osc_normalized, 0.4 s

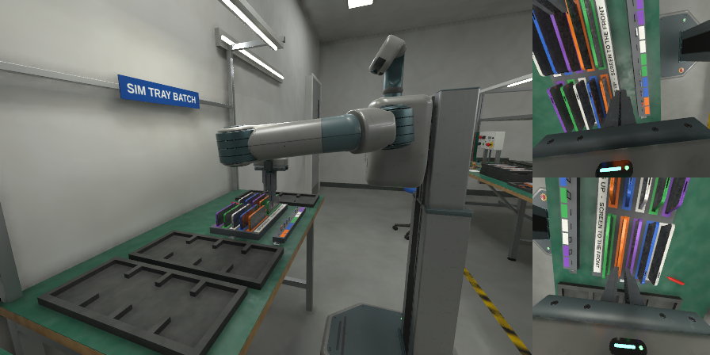R 577 -81 913, 0 0 -100, 100 1 0, 14. L 483 107 925, -1 0 -100, -100 0 1, 2. Base. Camera 152 997 1193, 37 -91 -19, -93 -37 -2

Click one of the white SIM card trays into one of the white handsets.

[-0.614, 0.120, -0.056, 0.000, 0.000, 0.000, 0.79, 0.510, -0.010, -0.015, 0.000, 0.000, 0.000, 1.00, 0.000, 0.000, 0.000]
